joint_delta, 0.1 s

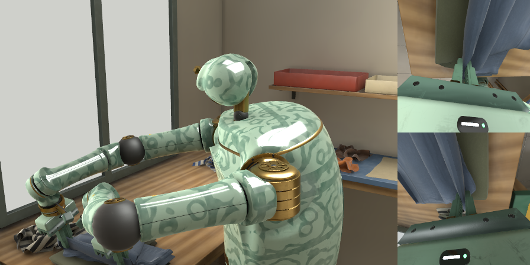R joints 94 11 -88 55 123 -126 -53, 607 -145 69, -18 -22 -96, 60 74 -29, 9. L joints 102 18 -104 100 120 -76 61, 438 -13 70, -19 -24 -95, -60 -74 31, 7. Torso joints 203. Base. Camera 353 1015 685, -11 -96 -25, -99 12 -1

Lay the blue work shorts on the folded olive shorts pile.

R501486503475493501489496 L501504499497504494495497 B500500500
